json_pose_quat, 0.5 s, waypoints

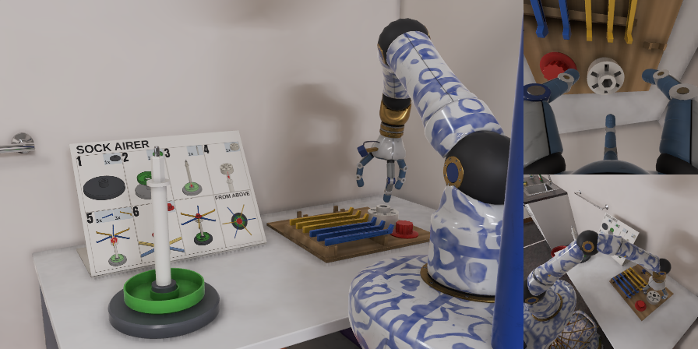R 515 -419 868, 17 -6 -98, 72 -67 17, 100, tips 0 -58 147, 50 29 146, -50 28 147. Base. Camera -266 741 1217, 72 -66 -22, -68 -73 -1
{"arm": {"position": [0.515, -0.419, 0.868], "rotation": [0.062, 0.911, 0.402, 0.067], "gripper": 0.100, "thumb": [0.000, -0.058, 0.147], "index": [0.050, 0.029, 0.146], "middle": [-0.050, 0.028, 0.147]}, "base": [0.000, 0.000, 0.000]}

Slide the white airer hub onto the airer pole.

{"arm": {"position": [0.517, -0.429, 0.851], "rotation": [0.056, 0.921, 0.379, 0.066], "middle": [-0.051, 0.029, 0.147]}}
